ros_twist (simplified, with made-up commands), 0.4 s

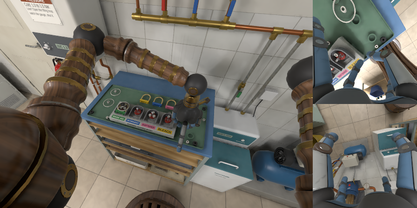R 517 -707 258, 0 0 -100, 84 54 0, 195, tips 0 -110 179, 109 0 179, 0 109 179, -109 0 179. L 510 4 114, 1 0 -100, 2 -100 0, 21, tips 0 21 179, 143 0 161, 0 -20 178, -140 0 163. Base. Camera 112 23 710, 63 21 -75, 32 -95 0

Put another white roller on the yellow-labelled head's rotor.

right_twist: {linear: {x: 0.000, y: -0.001, z: 0.000}, angular: {x: 0.00, y: 0.00, z: 0.00}}
right_gripper: {position: 0.195}
right_thumb: {thumb_x: 0.000, thumb_y: 0.000, thumb_z: 0.000}
right_index: {index_x: 0.000, index_y: 0.000, index_z: 0.000}
right_middle: {middle_x: 0.000, middle_y: 0.000, middle_z: 0.000}
right_ring: {ring_x: 0.000, ring_y: 0.000, ring_z: 0.000}
left_twist: {linear: {x: -0.066, y: -0.090, z: -0.094}, angular: {x: 0.00, y: 0.00, z: 0.02}}
left_gripper: {position: 0.021}
left_thumb: {thumb_x: 0.000, thumb_y: 0.000, thumb_z: 0.000}
left_index: {index_x: 0.005, index_y: 0.000, index_z: -0.004}
left_middle: {middle_x: 0.000, middle_y: 0.000, middle_z: 0.000}
left_ring: {ring_x: -0.011, ring_y: 0.000, ring_z: -0.008}
cmd_vel: {linear: {x: 0.000, y: 0.000}, angular: {z: 0.000}}
